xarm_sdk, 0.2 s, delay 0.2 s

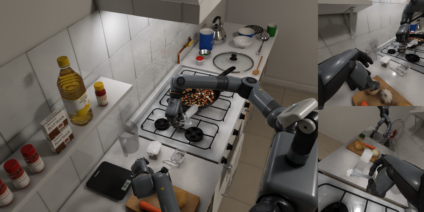R 590 -213 180, -19 2 -98, 7 100 0, 1, tips 17 32 108, 25 56 109, 6 44 69, -13 41 62. L 560 135 222, -8 -50 -86, -89 43 -17, 60, tips 17 -9 124, 27 -85 125, 6 -85 125, -16 -86 121. Camera 159 712 1171, 38 -66 -65, -89 -46 -6
right.set_servo_cartesian([589.5, -213.2, 179.9, 179.9, -11.2, 175.8])
right.set_gripper_position(10)
right.move_thumb(17.0, 32.2, 107.8)
right.move_index(24.7, 55.7, 108.8)
right.move_middle(5.6, 43.9, 69.1)
right.move_ring(-13.3, 41.4, 61.5)
left.set_servo_cartesian([560.4, 135.2, 222.4, -169.0, -28.7, -120.9])
left.set_gripper_position(530)
left.move_thumb(16.7, -8.8, 123.8)
left.move_index(27.0, -85.2, 125.0)
left.move_middle(5.6, -85.1, 124.9)
left.move_ring(-16.0, -85.5, 120.9)

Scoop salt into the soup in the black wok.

right.set_servo_cartesian([597.1, -311.0, 204.5, 179.9, -11.4, 158.9])
right.set_gripper_position(2)
right.move_thumb(17.7, 35.3, 107.1)
right.move_index(24.8, 51.8, 106.4)
right.move_middle(5.6, 43.9, 68.8)
right.move_ring(-13.4, 41.4, 61.2)
left.set_servo_cartesian([560.4, 135.2, 222.6, -169.0, -28.7, -120.9])
left.set_gripper_position(533)
left.move_thumb(16.8, -8.4, 123.8)
left.move_index(27.0, -85.1, 124.2)
left.move_middle(5.6, -85.7, 124.9)
left.move_ring(-16.4, -85.3, 120.9)
